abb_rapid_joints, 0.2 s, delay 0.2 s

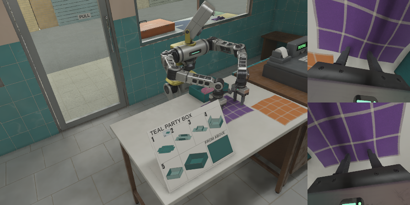R joints 93 28 -103 69 -83 80 -49, 549 -174 856, -1 0 -100, 100 -1 -1, 52. L joints 94 3 -108 54 104 -79 -43, 551 23 857, 0 0 -100, -100 1 0, 52. Torso joints 348. Base. Camera 1422 -1055 1732, -76 37 -54, 50 86 -10
T_ROB_R: MoveAbsJ [93.0,27.9,-102.9,69.4,-83.0,80.5,-49.1], vmax, fine, tool0;
T_ROB_R: g_MoveTo 51.8;
T_ROB_L: MoveAbsJ [94.3,3.4,-107.6,53.7,104.1,-78.8,-42.7], vmax, fine, tool0;
T_ROB_L: g_MoveTo 52.0;
Set_torso [347.9];
Set_base [0.0,0.0,0.0];

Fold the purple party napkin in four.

T_ROB_R: MoveAbsJ [92.6,27.9,-103.0,69.3,-83.2,80.1,-49.0], vmax, fine, tool0;
T_ROB_L: MoveAbsJ [93.8,3.5,-107.7,53.7,103.7,-78.3,-42.5], vmax, fine, tool0;
